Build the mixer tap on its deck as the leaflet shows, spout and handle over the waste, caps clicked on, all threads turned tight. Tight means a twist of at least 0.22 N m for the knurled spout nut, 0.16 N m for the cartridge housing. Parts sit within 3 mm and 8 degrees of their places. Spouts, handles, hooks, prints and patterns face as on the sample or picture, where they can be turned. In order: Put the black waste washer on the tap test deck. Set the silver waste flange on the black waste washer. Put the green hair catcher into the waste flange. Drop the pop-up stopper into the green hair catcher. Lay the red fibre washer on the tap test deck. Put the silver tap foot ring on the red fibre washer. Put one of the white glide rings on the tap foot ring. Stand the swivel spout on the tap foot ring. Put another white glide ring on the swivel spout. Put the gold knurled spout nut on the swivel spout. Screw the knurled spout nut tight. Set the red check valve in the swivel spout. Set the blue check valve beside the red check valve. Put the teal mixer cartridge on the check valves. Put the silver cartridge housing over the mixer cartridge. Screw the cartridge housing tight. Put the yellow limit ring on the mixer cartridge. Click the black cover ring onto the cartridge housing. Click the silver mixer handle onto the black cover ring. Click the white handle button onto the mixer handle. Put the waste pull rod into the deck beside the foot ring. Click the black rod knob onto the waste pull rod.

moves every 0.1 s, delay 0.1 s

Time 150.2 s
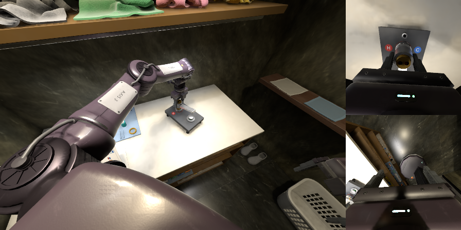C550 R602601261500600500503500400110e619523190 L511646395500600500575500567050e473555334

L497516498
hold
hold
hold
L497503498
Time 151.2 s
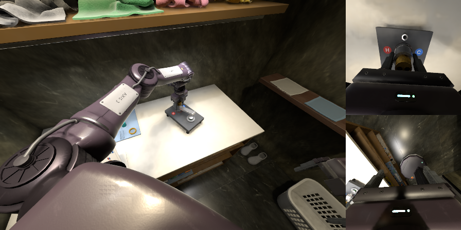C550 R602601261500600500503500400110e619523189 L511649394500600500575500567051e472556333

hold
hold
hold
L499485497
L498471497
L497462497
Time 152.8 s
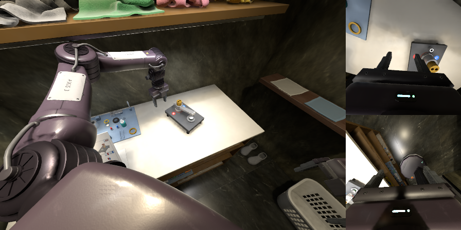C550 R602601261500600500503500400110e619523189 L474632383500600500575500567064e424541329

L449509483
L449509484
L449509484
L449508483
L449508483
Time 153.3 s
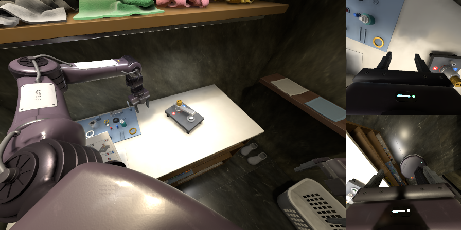C550 R602601261500600500503500400110e619523189 L446638374501600500575500567064e403546316

L449508483
L449509483
L450509484500501500500
L449508484
L449508483
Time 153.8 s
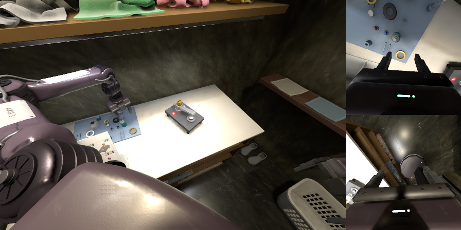C550 R603601261500600500503500400110e620523190 L421642367501600500575500566064e391552303

L450508483
L450508483
L450508483
L449508483e493499484
L449508484e495495487
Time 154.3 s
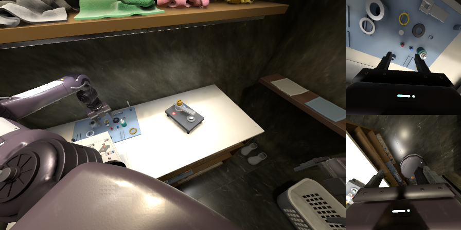C550 R603601261500600500503500400110e620523190 L391648357501600500575500566064e383556287

L450508484
L452508484
L459510486
L468514489
L482516494
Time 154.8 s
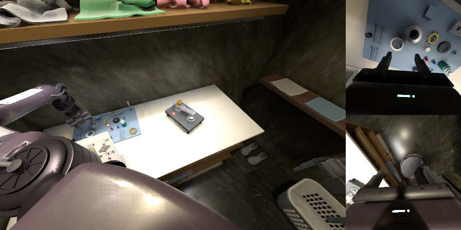C550 R603601261500600500503500400110e620523190 L365654350501600500575500566064e382555285

L493516497
L499512499
L501508499
L501503498
L500500498
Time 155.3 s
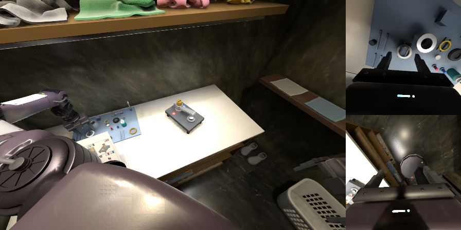C550 R603601261500600500503500400110e620523190 L362661349501600500575500566064e383555287

hold
hold
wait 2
L502499500
L503498500
L503498500
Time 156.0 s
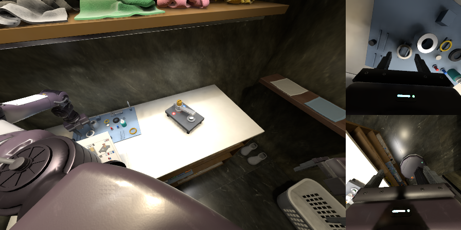C550 R603601261500600500503500400110e620523190 L362661349500600500575500566064e383555288

hold
hold
hold
L500506499
L499513499
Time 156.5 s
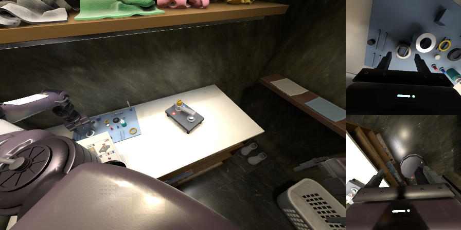C550 R603601261500600500503500400110e620523190 L363662349501600500575500566064e384555289

L499513499500500501500
L500509499
L501506498
L501503498
hold
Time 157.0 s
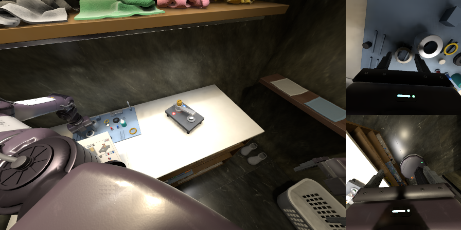C550 R603601261500600500503500400110e620523190 L363668349500600499575501566064e385555291

L500499499
L500499499500500500460
L500499499500500500460
L500499498500500500460
hold
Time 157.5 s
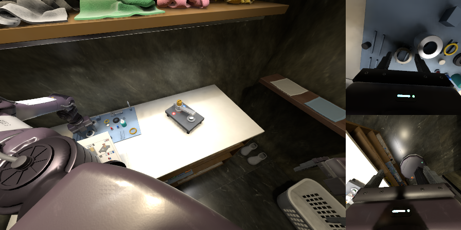C550 R603601261500600500503500400110e620523190 L363668349500600500575500566064e385555292

hold
L501499499501500500460
L501499499501500500490
L501499499500500500490
L500499499500500500490
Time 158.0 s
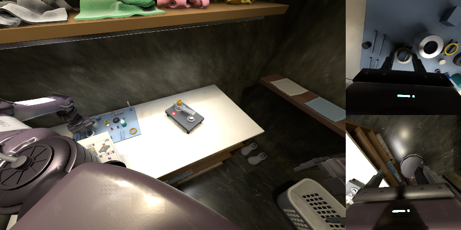C550 R603601261500600500503500400110e620523190 L363668349500600500575500566049e385555292

L500499499
hold
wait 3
L501485499
L501471499
L505465499e493493486
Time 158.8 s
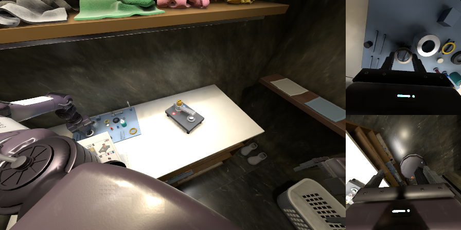C550 R603601261500600500503500400110e620523190 L363664349500600500575500566049e384555290

L511466501e496494489
L525475506
L539485512
L547490514
L551490514
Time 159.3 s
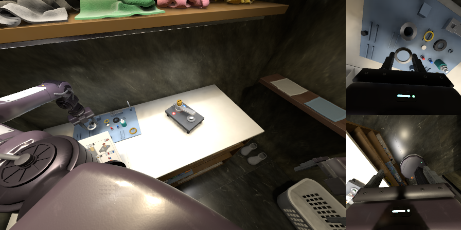C550 R603601261500600500503500400110e620523190 L375650353500600500575500566049e382552285

L552490514
L551490513
L551490514
L552490514500499500500
L552490514
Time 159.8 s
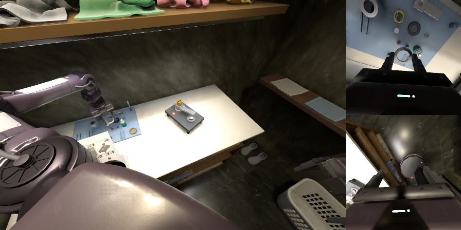C550 R603601261500600500503500400110e620523190 L406645363500600500575500566049e387552295

L551490514
L551490514
L551490514
L552489514e525496531
L551490514e528495531
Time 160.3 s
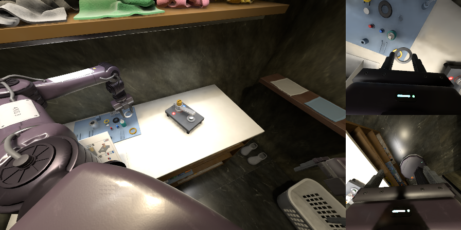C550 R603601261500600500503500400110e620523190 L431641370499600500575500567049e394553307

Re499498502 L551490514e531494530
Re499500502 L551490514500499499500e535491529
L552489514e539485528
L551490514e542482526
L550490514e547482524
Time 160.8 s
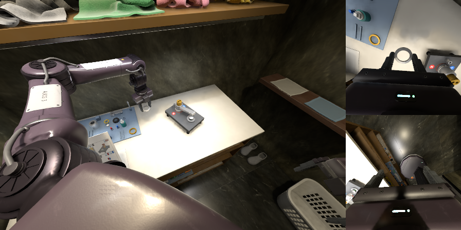C550 R602601261500600500503500400110e619523189 L460636378500600500574500567049e411548323

L550489514e550484521
L550489514
L551490514
L551494514500499500500
L550496514
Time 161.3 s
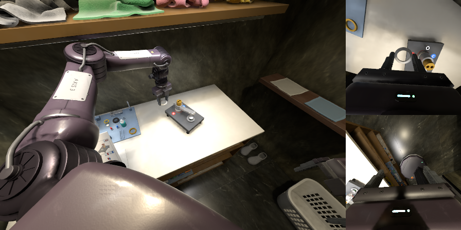C550 R602601261500600500503500400110e619523189 L490630388500600499574500568049e443541334

L548498513
L543501511
L531504508
L519506505
L507507502501500500500
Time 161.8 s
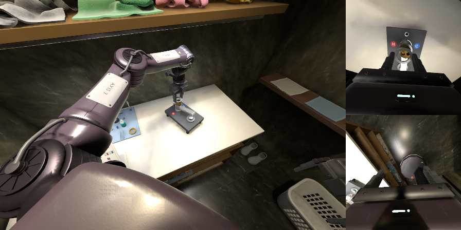C550 R602601261500600500503500400110e618523189 L510632394500600499573501568049e469546334

L500506500
hold
L498501498
hold
hold
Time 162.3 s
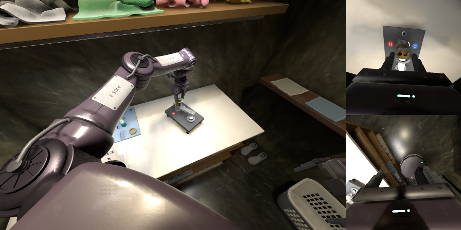C550 R602601261500600500503500400110e619523189 L511634394500600500574500568049e471547333

L498499498
hold
L497499498
L495499497
hold
hold
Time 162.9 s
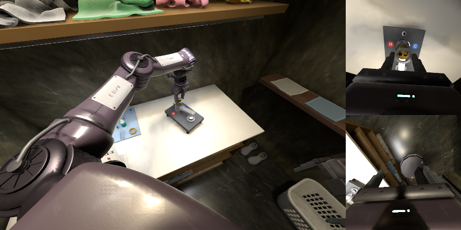C550 R602601261500600500503500400110e619523189 L510634394500600500573500568049e469547333

hold
L498503497
L498506497
L498506498
L499503499
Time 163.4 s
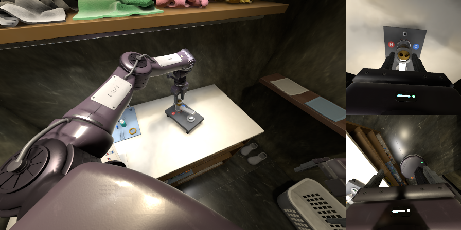C550 R602601261500600500503500400110e619523189 L510635394500600500574500568049e469548334

L498502498
hold
hold
hold
L498506498
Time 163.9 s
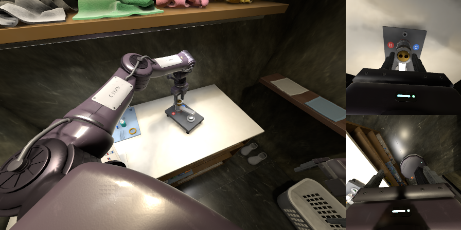C550 R602601261500600500503500400110e619523189 L510636394500600500574500568049e469548334

L498513498
L499514497
L498509498
L498506498
L498503497500500500511
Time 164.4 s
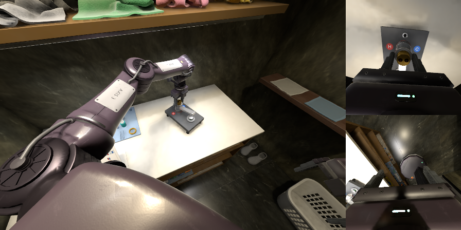C550 R602601261500600500503500400110e619523189 L510642394500600500574500568049e471552333

L498501497
hold
hold
hold
hold
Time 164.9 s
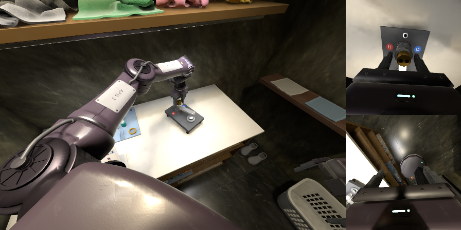C550 R602601261500600500503500400110e619523189 L510642394500600500574500568060e471552333

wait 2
L498487498
L497474498
L492471495
L484477490500500500503
L471485485500499500500e460485504
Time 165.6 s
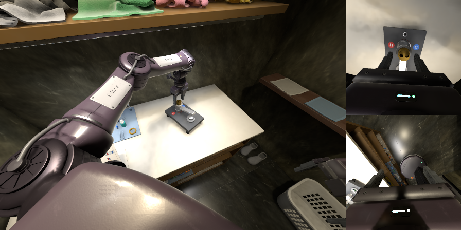C550 R602601261500600500503500400110e618523189 L508633393500600500573500568060e462545335

L460494480e450483501
L454502477499498500500e448488497
L453507476
L455512477500499500500
L457516478500499500500
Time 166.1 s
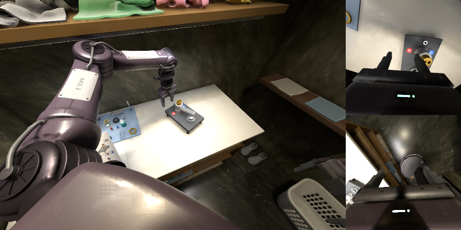C550 R602601261500600500503500400110e619523189 L489632383499600500572500570063e439540333

L458519478500499500500
L458519478499498500500
L457519478
L456519478500499500500
L457519478500499500500
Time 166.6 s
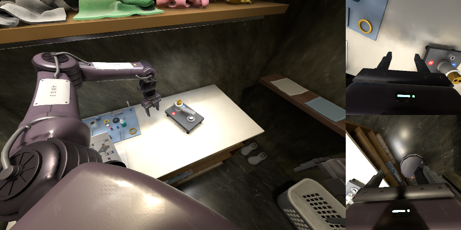C550 R602601261500600500503500400110e619523189 L466642372500600500570500571063e415545325

L458519478500498500500
L457519478
L458518479500499500500
L462517480500499500500
L467515482500499500500
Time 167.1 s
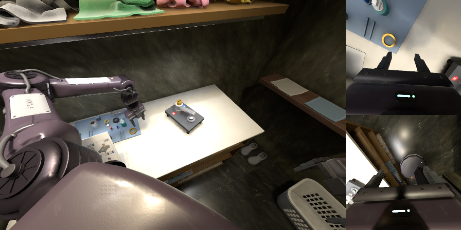C550 R602601261500600500503500400110e619523190 L443653361500600500568500573063e398551312

L476513488
L485511493
L494509496
L498506498
L500503499
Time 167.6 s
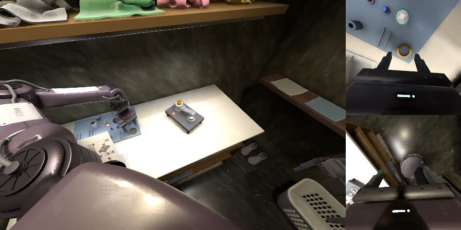C550 R603601261500600500503500400110e620523190 L431661355500600500568500574063e392553305

hold
hold
hold
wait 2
L502499500
L503499500
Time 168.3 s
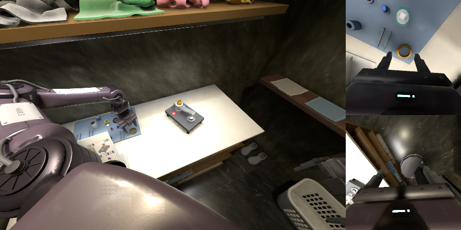C550 R603601261500600500503500400110e619523190 L431661355500600500568500574063e393553305

hold
hold
hold
L500508499
L500517499
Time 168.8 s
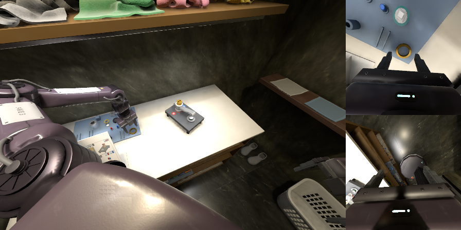C550 R603601261500600500503500400110e619523190 L432663355500600500567500574063e393553306

L500517499
L500512499
L500507499
L500504499
hold
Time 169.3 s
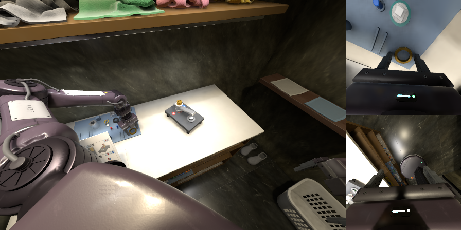C550 R603601261500600500503500400110e619523190 L432669355500600500567500574063e396554309

hold
L500499499501499500460
L500499499500499500460
L500499499500500500460
L500499499500500500460
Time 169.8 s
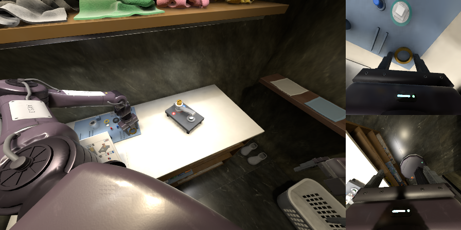C550 R603601261500600500503500400110e619523190 L432669355500600500567500574050e396554309

L500499499500500500460
L500499499500500500490
L500499499500500500490
L500499499500500500490
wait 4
L500485499
L502471500
L509466503501501500500
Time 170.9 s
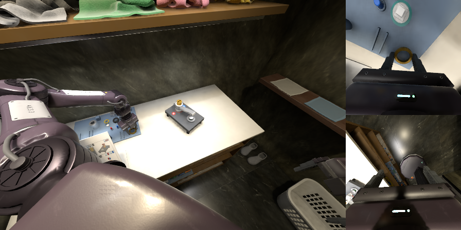C550 R603601261500600500503500400110e619523190 L432667355500600500567500574049e395554308

L519468508
L533472515500501500500
L543477520499501500500
L547479522499502500500
L547478521500502500500
